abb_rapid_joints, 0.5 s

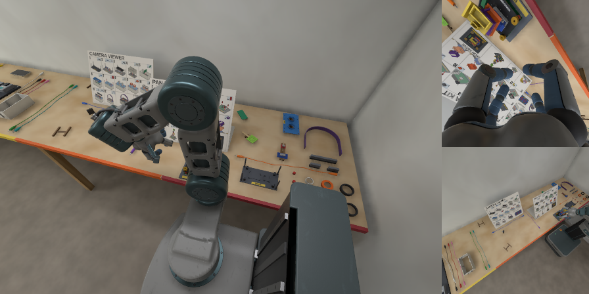R joints 88 -97 -5 134 46 45 -27, 316 -314 192, 1 -51 -86, 100 3 0, 69, tips 0 -20 158, 33 0 157, 0 68 157, -33 0 157. Torso joints 583. Base. Head -74 50. Camera -38 89 750, 17 -61 -77, -96 -27 0
MoveAbsJ [87.6,-96.5,-4.7,134.3,45.6,44.9,-27.1], vmax, fine, tool0;
g_MoveTo 69.3;
Set_thumb [0.0,-20.2,157.7];
Set_index [33.0,0.0,157.3];
Set_middle [0.0,68.1,157.4];
Set_ring [-33.0,0.0,157.4];
Set_torso [582.6];
Set_base [0.0,0.0,0.0];
Set_head [-74.4,50.3];

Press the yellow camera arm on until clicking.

MoveAbsJ [87.5,-96.4,-4.4,134.2,45.5,44.9,-27.1], vmax, fine, tool0;
g_MoveTo 69.6;
Set_middle [0.0,68.5,157.4];
Set_ring [-32.9,0.0,157.5];
Set_base [-125.5,-0.2,0.2];
